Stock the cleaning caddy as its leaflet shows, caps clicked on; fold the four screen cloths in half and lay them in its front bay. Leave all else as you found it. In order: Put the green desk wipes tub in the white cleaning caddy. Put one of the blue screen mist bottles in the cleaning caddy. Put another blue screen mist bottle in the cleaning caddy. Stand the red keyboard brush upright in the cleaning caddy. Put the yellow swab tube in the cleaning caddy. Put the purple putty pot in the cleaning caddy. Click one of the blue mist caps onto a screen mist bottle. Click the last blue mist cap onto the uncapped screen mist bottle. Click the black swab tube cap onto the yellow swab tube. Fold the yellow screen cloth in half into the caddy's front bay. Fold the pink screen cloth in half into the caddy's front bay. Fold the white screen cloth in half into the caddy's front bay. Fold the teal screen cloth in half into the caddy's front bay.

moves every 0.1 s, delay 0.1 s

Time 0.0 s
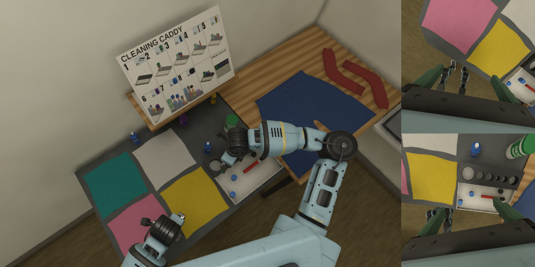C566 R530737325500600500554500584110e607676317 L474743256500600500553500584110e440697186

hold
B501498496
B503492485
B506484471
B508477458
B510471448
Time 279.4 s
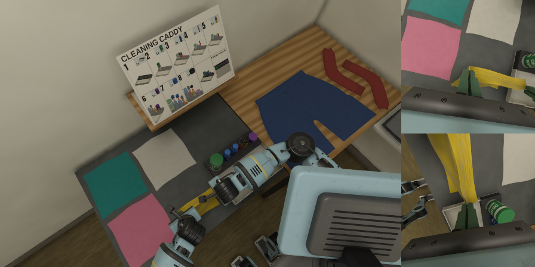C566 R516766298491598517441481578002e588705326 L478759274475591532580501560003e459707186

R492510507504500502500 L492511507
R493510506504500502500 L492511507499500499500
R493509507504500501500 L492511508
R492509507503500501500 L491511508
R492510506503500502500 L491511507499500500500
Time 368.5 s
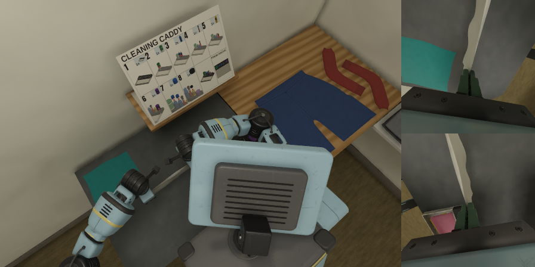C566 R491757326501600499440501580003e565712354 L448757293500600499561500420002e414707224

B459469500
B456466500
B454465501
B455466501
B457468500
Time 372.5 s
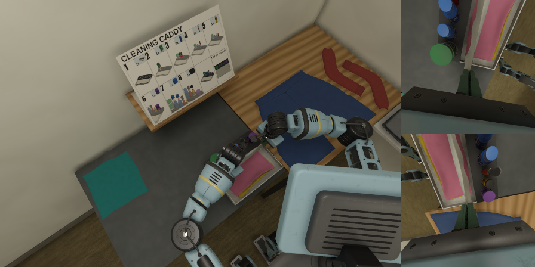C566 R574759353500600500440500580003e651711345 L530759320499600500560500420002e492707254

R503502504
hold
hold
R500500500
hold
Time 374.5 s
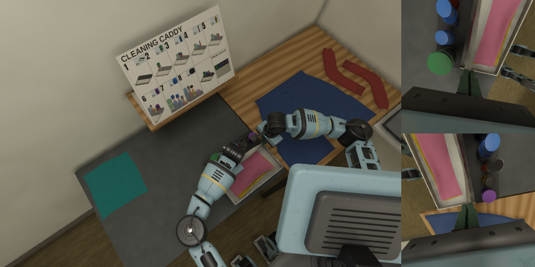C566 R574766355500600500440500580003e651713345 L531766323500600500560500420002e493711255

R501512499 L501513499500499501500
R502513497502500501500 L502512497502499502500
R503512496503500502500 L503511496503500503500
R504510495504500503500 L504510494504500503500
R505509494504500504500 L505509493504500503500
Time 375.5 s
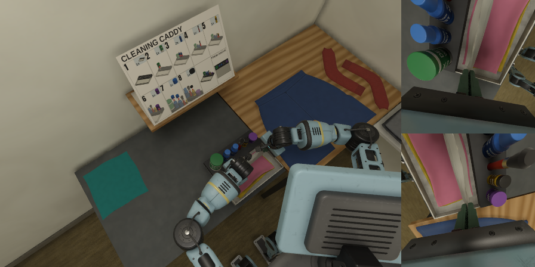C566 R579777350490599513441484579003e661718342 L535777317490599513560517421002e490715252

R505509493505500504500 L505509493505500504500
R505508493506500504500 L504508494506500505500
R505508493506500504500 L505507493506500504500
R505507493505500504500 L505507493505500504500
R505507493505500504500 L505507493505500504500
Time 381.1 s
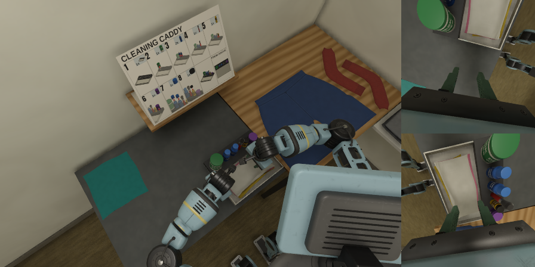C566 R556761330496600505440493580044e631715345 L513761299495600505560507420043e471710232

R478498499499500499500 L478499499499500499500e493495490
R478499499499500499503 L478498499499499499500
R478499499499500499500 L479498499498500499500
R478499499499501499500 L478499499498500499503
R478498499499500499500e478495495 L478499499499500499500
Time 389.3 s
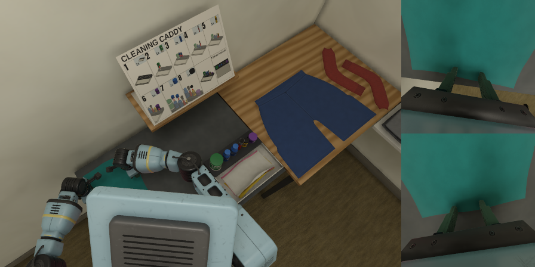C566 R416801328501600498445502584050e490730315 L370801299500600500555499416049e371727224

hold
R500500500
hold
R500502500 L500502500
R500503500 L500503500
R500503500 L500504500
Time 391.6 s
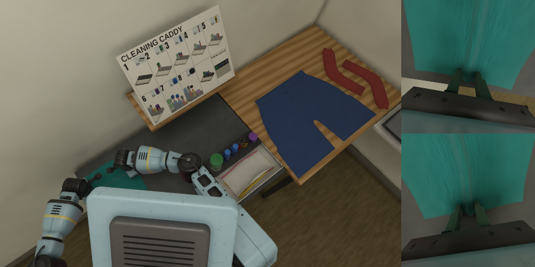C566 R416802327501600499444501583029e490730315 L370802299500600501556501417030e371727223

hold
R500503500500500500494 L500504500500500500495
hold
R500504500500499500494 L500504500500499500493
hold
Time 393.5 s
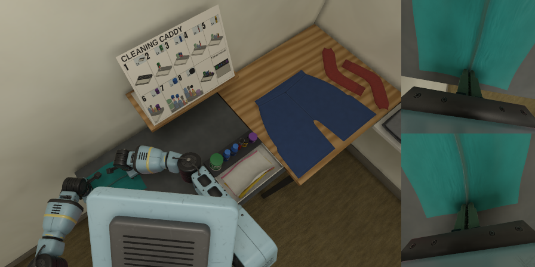C566 R416802327500600499442501581004e490730315 L370801299500600500558500419002e371727223

R501484499503501502495 L501484498502501502500
R501478498504501502500 L502478497503501502500
R502476498503501502500 L502476497503501502500
R501477499503501502500 L501476497503501502500
R501477500504501502500 L501477497503501502500
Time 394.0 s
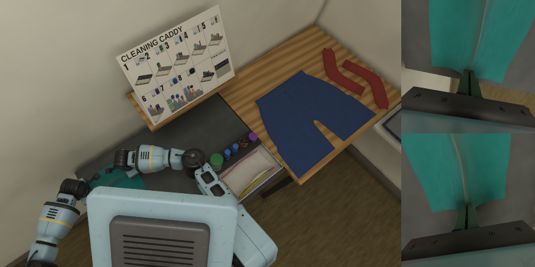C566 R416792327497600504443495582002e495726319 L371792298496600505557507418002e366722218

R501477498504501502500 L502478497503501502500
R503477497503501502500 L502477496503501502500
R503477497503501502500e508488507 L503478495503501502500e492487491
R504478495e506488506 L505478494
R505479494500499500500e505489505 L506478492
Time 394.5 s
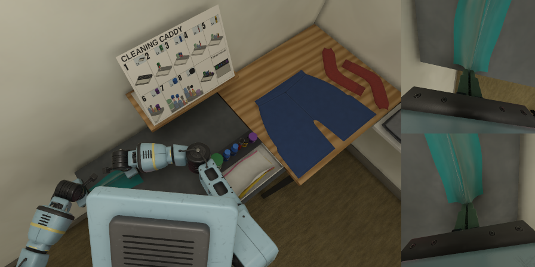C566 R417779326493599511445487582002e499720323 L372779296493599511555514418002e361716213

R506481492499499499500 L507480491498499500500
R506480492499499499500 L507480490
R506480492498499499500 L507481489498499499500
R507480491498499499500 L507480489
R507481491499499499500 L508480490499499499500
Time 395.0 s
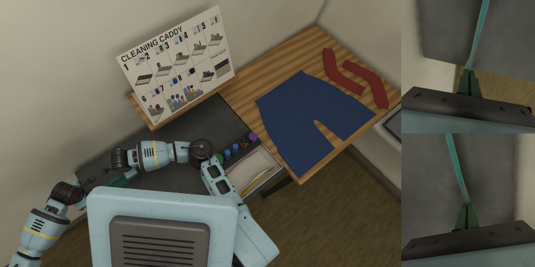C566 R420768322494599509443489582002e501716325 L376768291493599509556511418002e359712211

R507481491499499499500 L508481489499498499500
R508482490499499499500 L509481488498498499500
R510484488499499499500 L510483486
R511487487498499498500 L512487484498499499500
R513490485497499497500 L513490482497499498500
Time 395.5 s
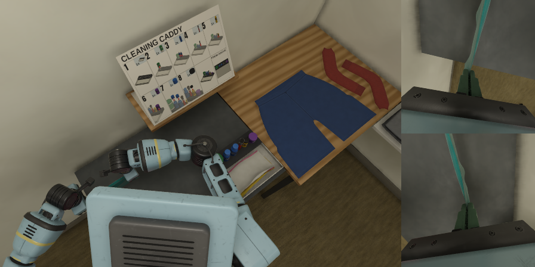C566 R425758316495600507442492581002e503713327 L381758284495600507558509419002e357708207

R514494483497499497500 L514494481496499497500e497495494
R515496483497499498500 L514496482497500498500
R514498484497499498500 L513497483497500498500
R512498486497499498500e504498502 L512498485497499498500
R509499490498500498500 L509499488
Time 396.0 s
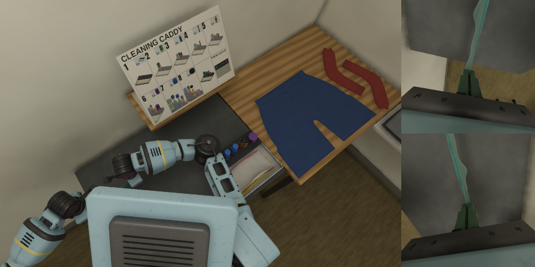C566 R432755307499600501440498580002e506713328 L389755275499600502560502420002e356707204

R506499493 L506500492498500499500
R503500496499500499500 L503500496
R501500499
hold
hold
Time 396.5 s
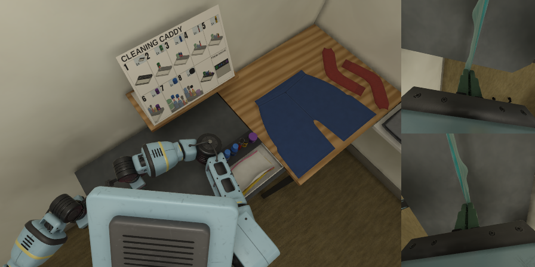C566 R434755305500600499440501580002e506713328 L391755272500600500560500420002e355707204

hold
hold
B499498500
B497495500
B495492500
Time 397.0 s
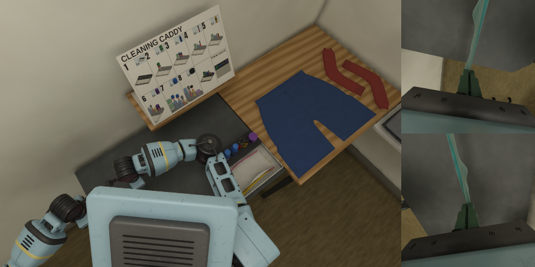C566 R434755305501600499440501580002e507713328 L391755272500600500560500420002e356707204

B493489500
B491485500
B488481500
B486478500
B485475500
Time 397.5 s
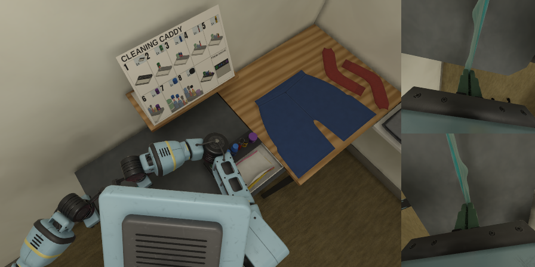C566 R443755306501600499440501580002e517713329 L400755273500600500560500420002e366707205

B484473500
B482470500
B480468500
B479466500
B478465500
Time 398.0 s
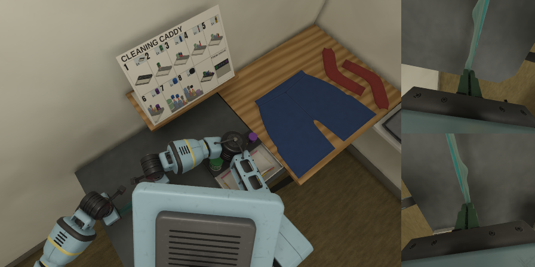C566 R462755307500600499440501580002e536713331 L419755275500600500560500420002e385707207

B477463500
B476461500
B476461500
B476460500
B476461500
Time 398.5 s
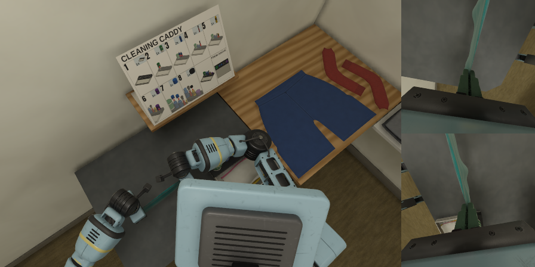C566 R486755310500600499440501580002e561713333 L443755277500600500560500420002e410707209

B476461500
B476462500
B477462500
B478463500
B478464500
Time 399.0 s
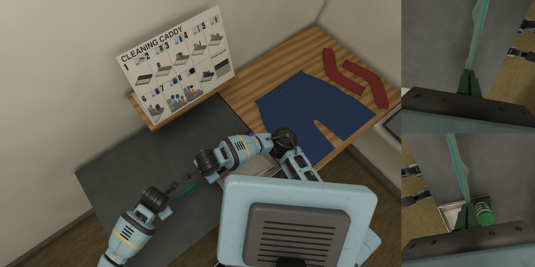C566 R510755312500600499440501580002e585713335 L467755279500600500560500420002e434707211

B479467500
B481469500
L499500499 B483471500
B484473500
B485476500
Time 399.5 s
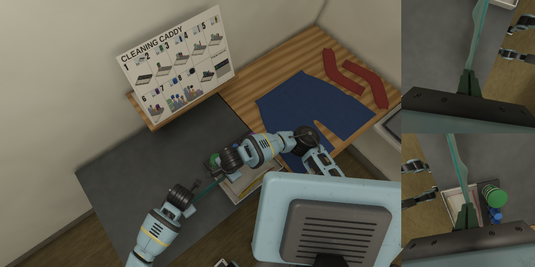C566 R530755314500600499440501580002e604713337 L487755281500600500560500420002e453707213

B487479500
B489483500
B491486500
B493489500
B496493500
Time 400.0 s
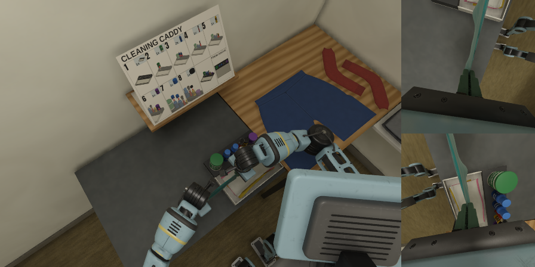C566 R541755315500600499440501580002e614713338 L498755282500600500560500420002e463707214

B498497500
hold
hold
hold
hold
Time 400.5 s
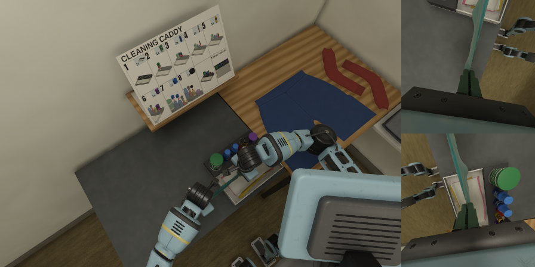C566 R542755315500600499440501580002e615713338 L500755282500600500560500420002e464707214

R504500505 L504500505
R509500510 L509500510
R514500516 L514500516
R517500520 L517500520
R518500521 L518500521
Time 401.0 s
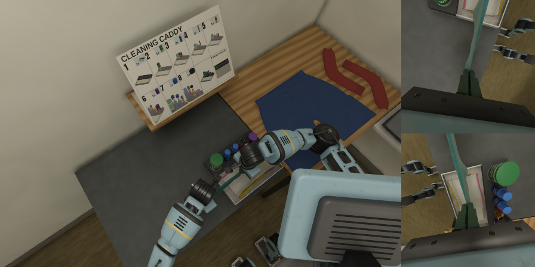C566 R547755320500600499440501580002e621713340 L504755288500600500560500420002e467707221

R518500521 L518499521
R518500521 L518499521
R518500522 L518500521
R518500522 L518500522
R518499521 L517500522
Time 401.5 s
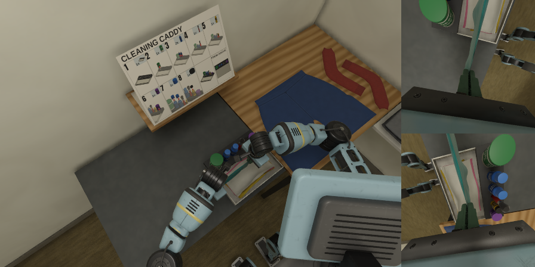C566 R556755332500600499440501580002e633713342 L514755299500600499560499420002e475707234

R518499521 L517500521e516496520
R518500521501500500500 L518500521e517495520
R518500521 L518499521
R518500521e520494501 L518500521
R518502522e519496500 L517502521
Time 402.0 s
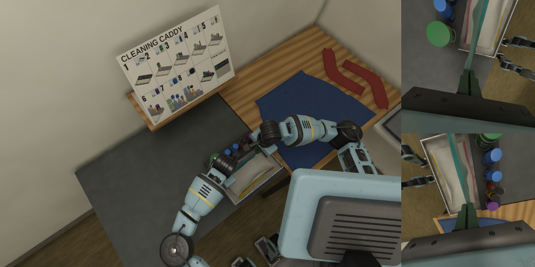C566 R566755343500600500440500580002e643711343 L523755311500600499560500420002e485706245

R517504522 L517504521
R514506519 L514506519
R512508516 L512508516
R509507512 L508507512
R506504509 L506505509
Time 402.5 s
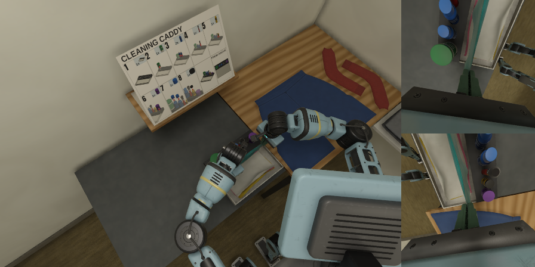C566 R574758353500600500440500580002e650712343 L531758320500600499560500420002e495707253

hold
R501501501
hold
R500500500
hold
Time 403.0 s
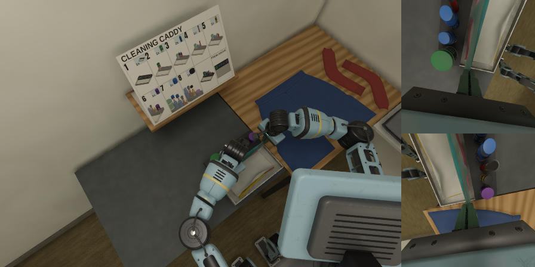C566 R575759355500600500440500580002e651712343 L532758322500600500560500420002e496707254

L500500500
hold
R500501500 L500501500500499500500
R500504500 L500504499
R501508499 L500508499
R501511498 L501511499
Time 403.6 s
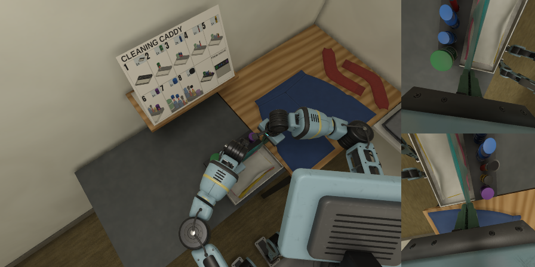C566 R575760355500600500440500580002e651713343 L532760322500600500561500420002e496708253

R501513498 L501513499
R501513499 L501514499
R501513499 L500514499501500500500
R501514498500500501500 L501514498
R502513497501500502500 L502513497501500501500
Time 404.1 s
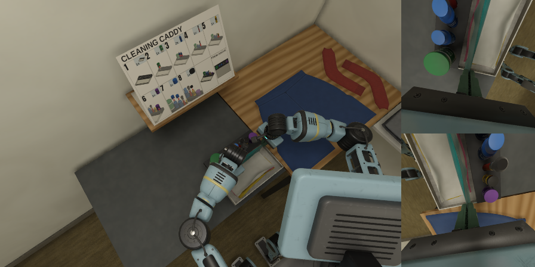C566 R575767354500600500440500580002e652716342 L532767321500600501560501420002e495712253

R503512496503500502500 L503511496503500502500
R504511495504500503500 L504510494504499503500
R504510493504500504500 L504510493504499504500e495501496
R506509493504500504500 L505510493505500504500
R506509493505500504500 L505509494506500504500
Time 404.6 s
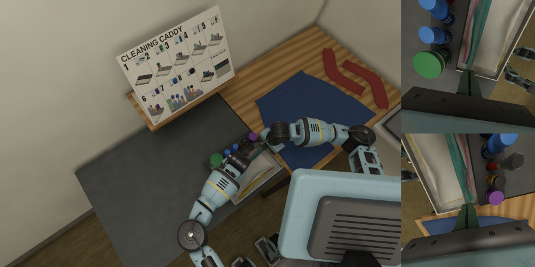C566 R578773351494600507440491580002e658719340 L535773318494600508561510421002e493714251

R505509492506500504500 L505509493505500504500
R505509492506499504500 L505508492505500504500
R505508493506500504500 L505509492506500504500
R505508493505500505500 L505509493506500505500
R505508493506500505500 L505508493506500505500
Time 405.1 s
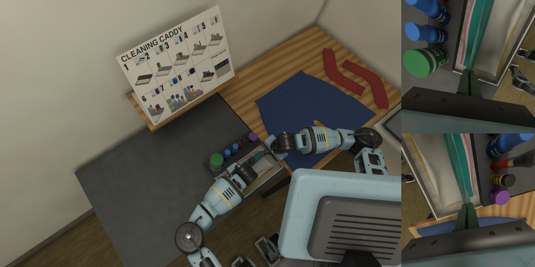C566 R580778347486597518441478578002e665721338 L537778314486597518559523423002e491717249

R506508492506500504500e513500496 L506508493506500505500
R506508492506500504500 L505508492506500505500
R506507492506500505500 L505507492506500505500
R506507492506500505500 L505507492506500504500
R506506492506500505500 L506506492506500505500
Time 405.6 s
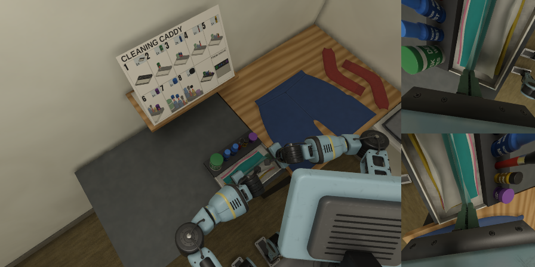C566 R584782343478593529444464574002e672722336 L541782310478593529557536426002e491719248

R506506492506500505500 L506506492506500505500
R506506492506500505500 L506506492506500505500
R506506492506500505500 L506507492506500505500e503502502
R506506491507500505500 L506507492507500505500
R506506492507500505500 L506506492507500505500
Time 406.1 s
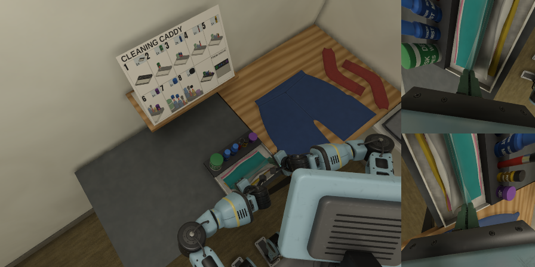C566 R587785339470587539448451569002e678724332 L544785306470587540553550431002e493721249

R506506492506500504500 L506506492506500504500
R505506492505500504500 L505506492505500504500
R505506493505500504500 L505505493505500504500
R504505494504500503500 L504504494505500504500
R503503495503500503500 L504503496
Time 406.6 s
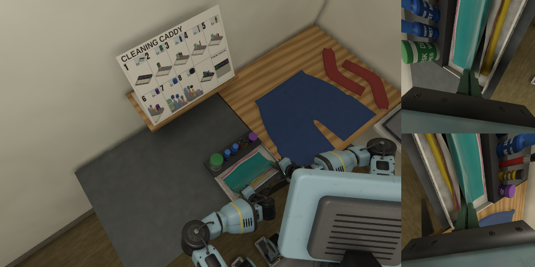C566 R590788335464580547451441564002e682727329 L547788302464580548548560437002e496724250

R502502497502500502500 L502503497502500502500
hold
hold
hold
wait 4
R500499500501500500518 L500499500500500500518
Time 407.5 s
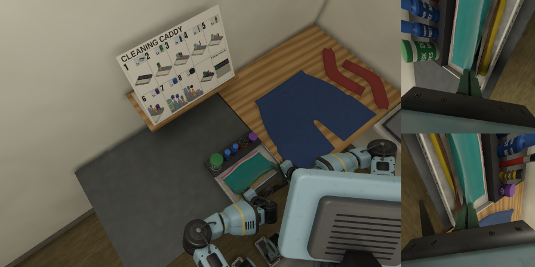C566 R590788334463579549452439563002e683727329 L547788301463578550547562438002e497725250

R500498500 L500498500
R500499500500500500500
R500499500 L500499500
R502496498499500500500 L502496498499500499500
R504492495499500499500 L504491495498500499500
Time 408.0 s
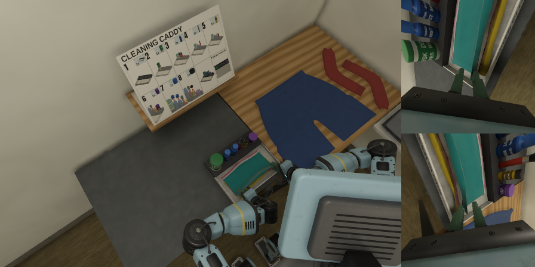C566 R590788334463579549452438563020e683727329 L547788301463579549547562437020e496724250

R505488494499500498500 L505486493497500498500
R506486494498500498500 L506483493495500496500
R505485495494500496500 L504481495492500494500e494488499
R503485496491500493500 L501481497489500492500e491487498
R501485499490500492500 L498482499488500491500e490489496
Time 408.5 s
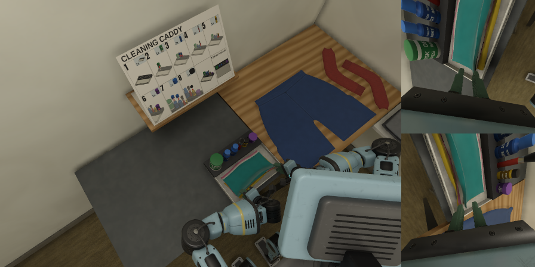C566 R593781331467584544450445567020e684722330 L550779298469586541552552432020e494720250

R501486501490500491508 L495484499488500491516
R502485505491500492500 L490483500490500493500
R502486508491500494512 L487485500491500494517
R503487511492500495500 L486485500492500494500
R503487512493500494510 L485486500492500494510
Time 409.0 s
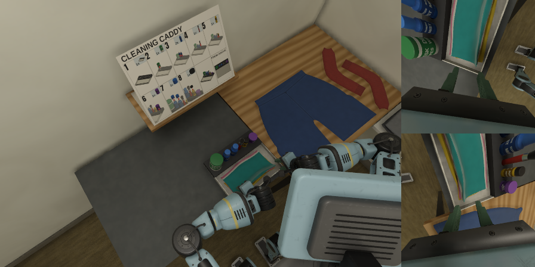C566 R594773333479594528443465575038e681717333 L545771298482596523558530424047e487715246

R504487513493500494500 L483488498493500495500
R504488513493500495510 L482490495495500496508
R506489513494501496500e499490502 L481492493496500497500
R507491514495500496510 L480494492496500497509
R508492515496500496500 L480495491497500497500
